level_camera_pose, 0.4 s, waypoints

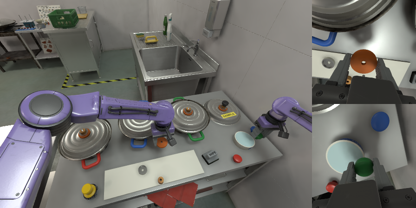R 532 599 387, 0 100 0, 100 0 1, 38. L 28 579 338, 0 100 0, 98 0 20, 55. Base. Camera 681, 0 70 72, 100 0 0
R633650347500600500600500501038 L507645335500600500598500520055 B500500500

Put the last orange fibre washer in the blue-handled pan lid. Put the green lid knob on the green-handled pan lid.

R612643356500600500558500581028 L491633356500600500598500520045
